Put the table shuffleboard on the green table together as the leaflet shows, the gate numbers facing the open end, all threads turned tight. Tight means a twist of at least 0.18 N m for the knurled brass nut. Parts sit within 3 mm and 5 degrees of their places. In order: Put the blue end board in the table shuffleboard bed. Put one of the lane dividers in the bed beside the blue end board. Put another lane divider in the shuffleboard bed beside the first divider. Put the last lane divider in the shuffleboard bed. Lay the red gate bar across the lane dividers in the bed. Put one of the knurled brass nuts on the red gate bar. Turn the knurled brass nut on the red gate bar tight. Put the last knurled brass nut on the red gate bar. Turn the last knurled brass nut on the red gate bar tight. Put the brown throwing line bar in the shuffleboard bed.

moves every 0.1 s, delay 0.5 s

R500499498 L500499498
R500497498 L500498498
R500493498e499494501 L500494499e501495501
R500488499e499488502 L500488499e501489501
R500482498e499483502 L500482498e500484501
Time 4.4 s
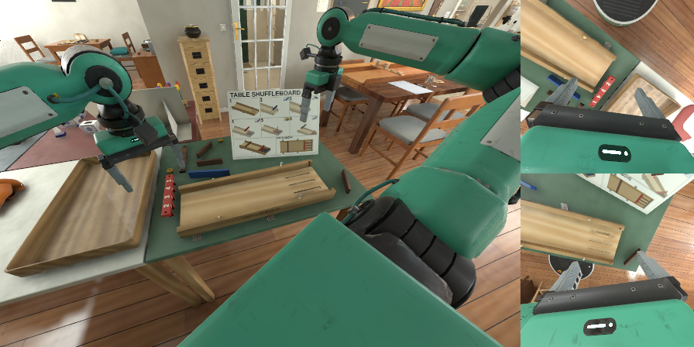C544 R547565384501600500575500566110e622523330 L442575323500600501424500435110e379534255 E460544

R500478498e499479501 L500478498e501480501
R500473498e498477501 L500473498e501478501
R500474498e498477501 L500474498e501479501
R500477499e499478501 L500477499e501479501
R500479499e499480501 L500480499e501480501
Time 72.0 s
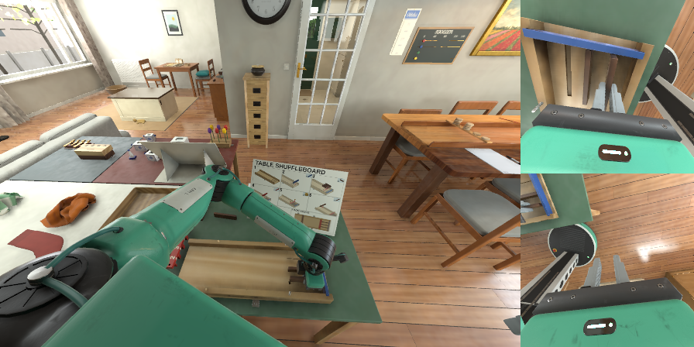C540 R619603265500600500600500497024e658567183 L544673307499600500496500400009e465596351 E526540

hold
L499501500
hold
hold
hold
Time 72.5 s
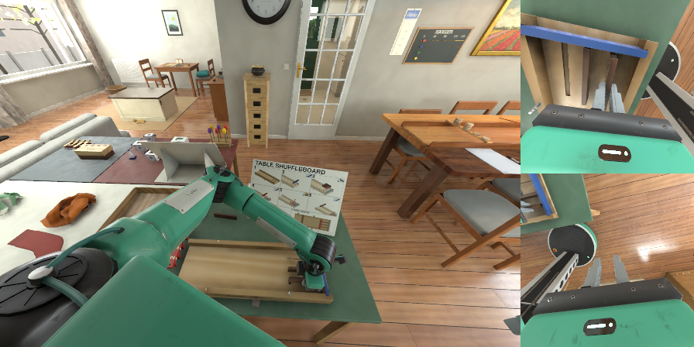C540 R619603265500600500600500497024e658567183 L543676307495600500496500400009e466597351 E526540

hold
L500500500
L500501500
L499503499
L499503499
L500503500
L502502500
L504501500
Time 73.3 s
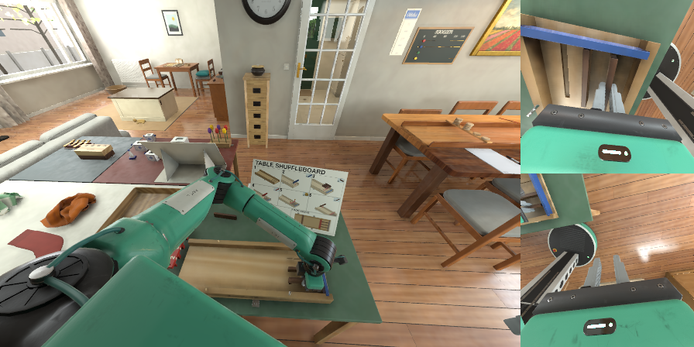C540 R619603265500600500600500497024e658567183 L543677307495600500496500400009e467598351 E526540

L503500500500500499500
L501501500500500497500
L501502500500500496500
L500503500500500496500
L500503500
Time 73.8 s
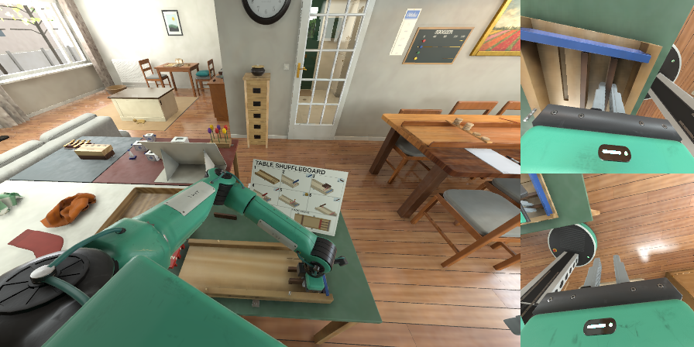C540 R619603265500600500600500497024e658567183 L544679307495600500496499400009e468599350 E526540

L499503500
L499502500501500499500
hold
hold
L500502500500500500515
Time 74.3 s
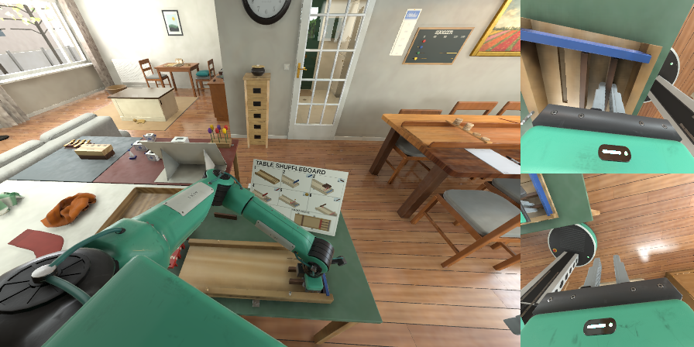C540 R619603265500600500600500497024e658567183 L544680307500600499496499400009e465599350 E526540

hold
hold
hold
hold
hold
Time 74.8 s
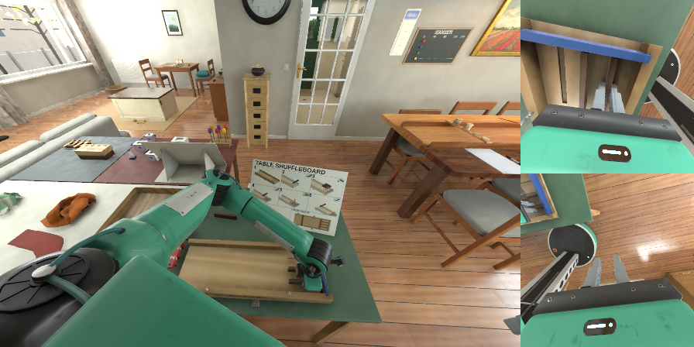C540 R619603265500600500600500497024e658567184 L544680308500600500496500400021e465600350 E526540

hold
L499492499
L498485500500499500508
L496477501500496499500
L492472502500492499500
L479468508500484500500
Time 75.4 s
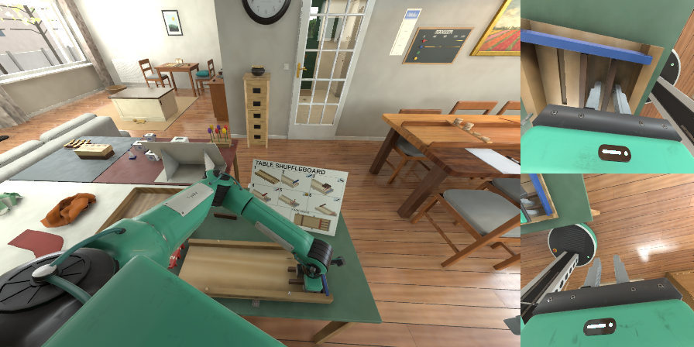C540 R619603265500600500600500497024e658567183 L544680307500600500496500400024e465600350 E526540

L466468513500476501500
L458471518500470500500
L455475520500467500500e447486505
L453479521500466501500
L455482521500466501500
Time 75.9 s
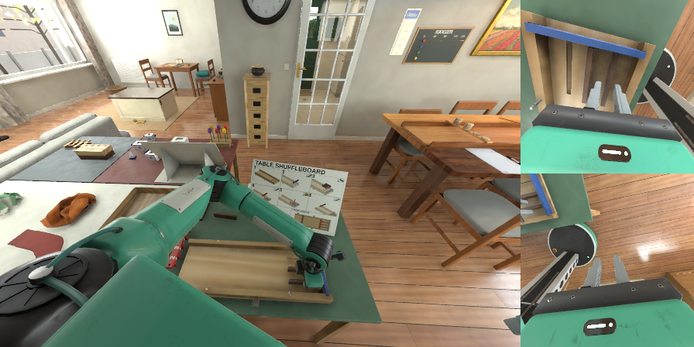C540 R619603265500600500600500497024e658567183 L541670308501600500505500400028e459595353 E526540

L457485521500466501500
L457486522500466501500
L458488522501466500500
L459490522501466500500
L459491524500466501500e454486483
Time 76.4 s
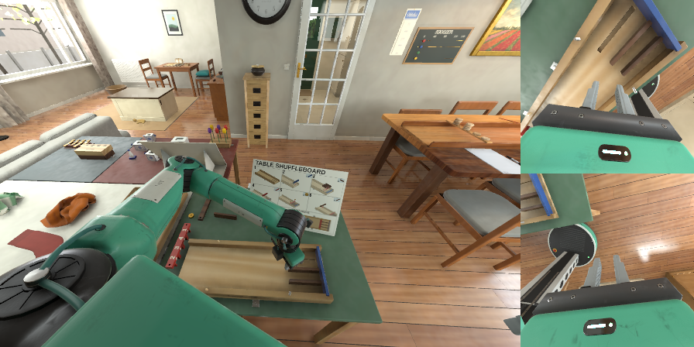C540 R619603265500600500600500497024e658567183 L521657317501600500554500416032e436589355 E526540

L460492525500466501500e458484482
L462493526500466500500
L463495526500466500500
L463497528500466501500
L464498530500467501500
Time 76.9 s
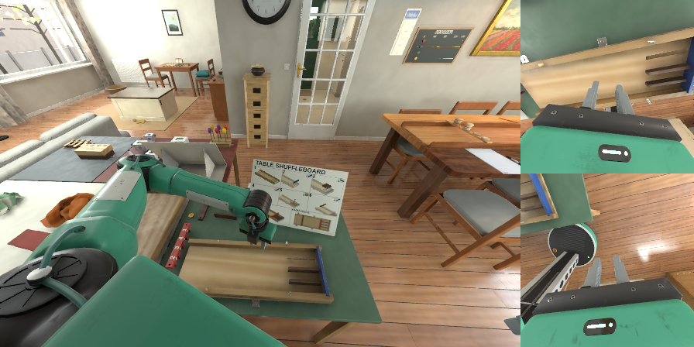C540 R619603265500600500600500497024e658567183 L496649331501600500596499472032e403582346 E526540

L464500533500466500500
L466503535501466500500
L469508538501466501500
L473512541500467501500
L480519544500468500500e505503504
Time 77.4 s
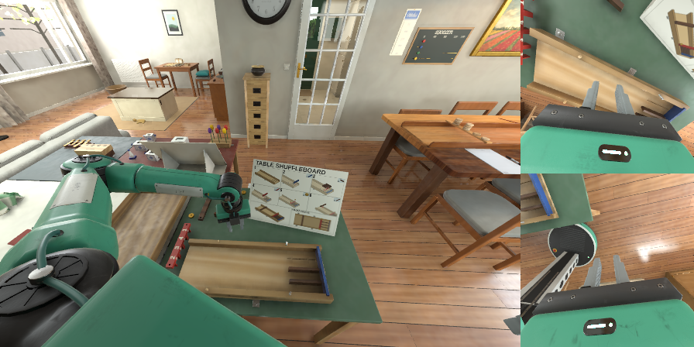C540 R619603265500600500600500497024e659567183 L476647346500600500593500536032e383576334 E526540

L489525544501469500500e513507511
L499530537501472501500
L506531528501477501500
L506526515501487500500
L502517504
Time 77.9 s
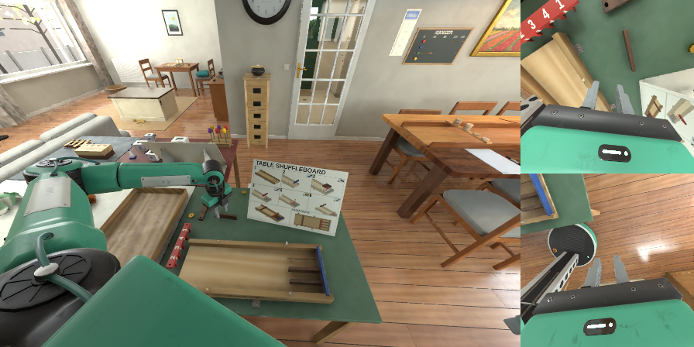C540 R619603265500600500600500497024e659567183 L461650365500600499558501582032e377574329 E526540

L500508498501500500500
hold
hold
L500500500500500500500
hold
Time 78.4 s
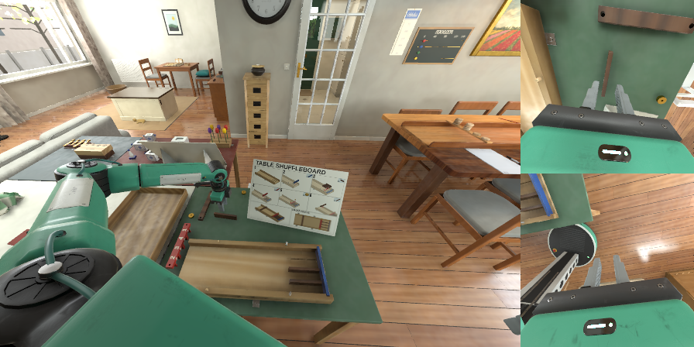C540 R619603265500600500600500497024e658567183 L459666382500600499515501599032e385581334 E526540

L500499499
hold
hold
hold
hold
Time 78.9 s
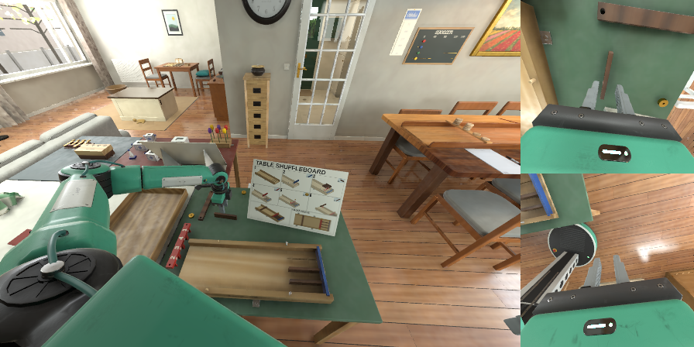C540 R619603265500600500600500497024e658567183 L459668383500600500515500599032e386581335 E526540

L500499499
L501499499
hold
L500499499
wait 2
L499504498
L499510497
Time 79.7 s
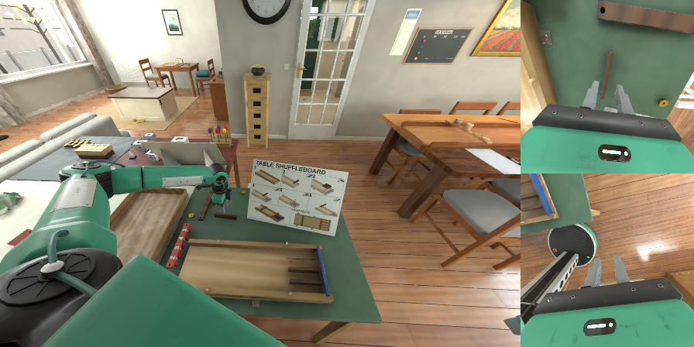C540 R619603265500600500600500497024e658567183 L460668382500600500515500599032e386581335 E526540

L499517497
L499522497
L500522498
L500520499
L500514499
L499508499
hold
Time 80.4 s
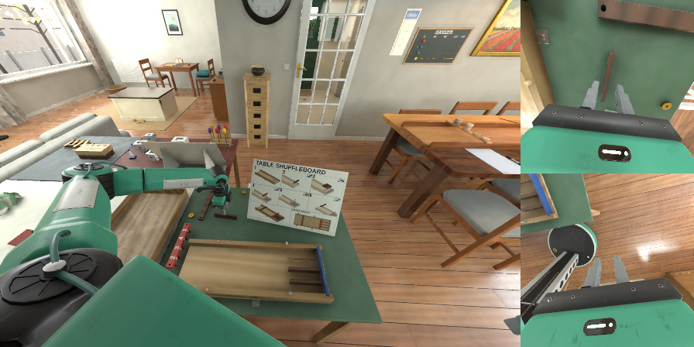C540 R619603265500600500600500497024e659567183 L459674382500600500515500599032e387584335 E526540

hold
L500499500500501500468
hold
hold
hold
